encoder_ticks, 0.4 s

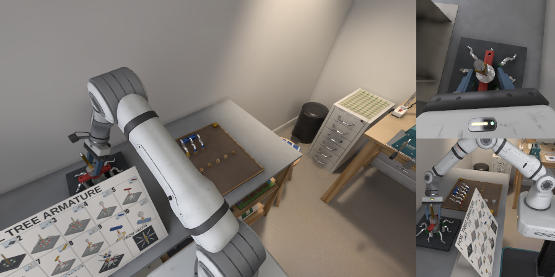R joints -9 51 84 41 55 58, 645 217 113, -13 52 -84, 97 25 0, 54. Torso joints 529. Base. Camera -10 104 781, 57 -39 -72, -57 -82 0
1942,2633,3004,2510,2677,2708,54,529,0,0,2048

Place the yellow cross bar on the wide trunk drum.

1949,2613,3008,2495,2687,2714,54,529,0,0,2048
